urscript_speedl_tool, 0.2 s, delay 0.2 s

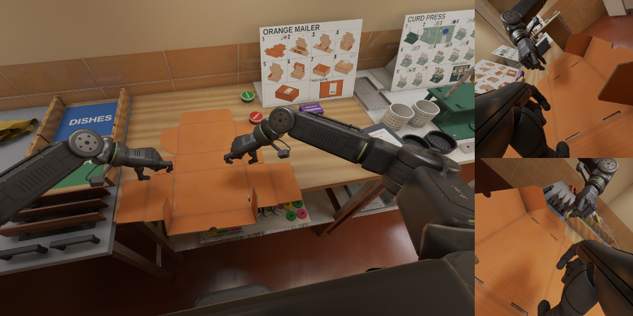R 9 549 376, -11 99 -1, -99 -11 -9, 31, tips 13 9 94, 13 69 93, 5 37 62, -8 34 55, -18 33 50. L -229 537 324, 16 99 0, -95 16 -28, 32, tips 13 -9 91, 13 -70 92, 6 -37 62, -8 -34 56, -18 -33 50. Base. Head -10 54. Camera 623, 0 81 59, 100 0 0

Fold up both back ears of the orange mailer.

speedl(in_tool([-0.141, -0.086, 0.115, 0.05, -0.01, 0.06]), a=5) # right
rq_move(155) # right
set_thumb([0.000, 0.000, 0.000]) # right
set_index([0.000, 0.000, 0.000]) # right
set_middle([0.000, 0.000, 0.000]) # right
set_ring([0.000, 0.000, 0.000]) # right
set_little([0.000, 0.000, 0.000]) # right
speedl(in_tool([-0.139, 0.062, 0.121, -0.09, -0.03, -0.10]), a=5) # left
rq_move(154) # left
set_thumb([0.000, 0.000, 0.000]) # left
set_index([0.000, 0.000, 0.000]) # left
set_middle([0.000, 0.000, 0.000]) # left
set_ring([0.000, 0.000, 0.000]) # left
set_little([0.000, 0.000, 0.000]) # left
set_base([0.000, 0.000, 0.00])
set_head([0.00, 0.00])
